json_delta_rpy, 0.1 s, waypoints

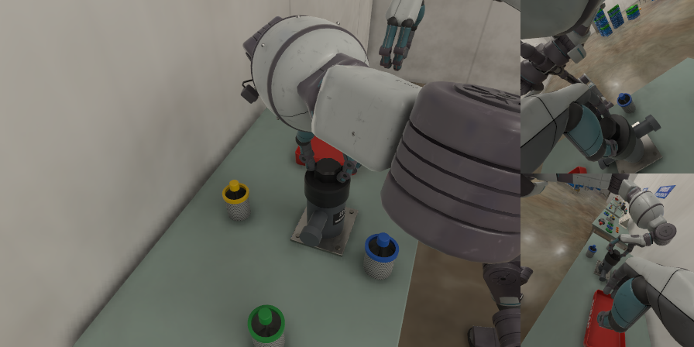R 517 -228 1044, 0 1 -100, 34 94 1, 40, tips 21 28 153, 30 88 155, 6 88 154. L 645 107 961, 0 1 -100, 98 -22 -1, 46, tips 21 -24 153, 30 -91 155, 6 -89 154. Camera 593 670 1448, 25 -71 -66, -96 -25 -9

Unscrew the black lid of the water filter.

{"right": {"position": {"x": -0.5, "y": 0.7, "z": 0.4}, "rotation": {"roll": 0.0, "pitch": 0.1, "yaw": -0.1}, "grip": 0.34, "thumb": {"thumb_x": -0.1, "thumb_y": 0.3, "thumb_z": 0.0}, "index": {"index_x": 0.0, "index_y": -0.1, "index_z": 0.5}, "middle": {"middle_x": 0.0, "middle_y": 0.5, "middle_z": 0.1}}, "left": {"position": {"x": -0.4, "y": 0.0, "z": 0.1}, "rotation": {"roll": -0.5, "pitch": -0.2, "yaw": 39.8}, "grip": 0.26, "thumb": {"thumb_x": 3.0, "thumb_y": -26.2, "thumb_z": -5.9}, "index": {"index_x": -1.0, "index_y": 19.0, "index_z": -4.0}, "middle": {"middle_x": 0.0, "middle_y": 10.0, "middle_z": -2.0}}}
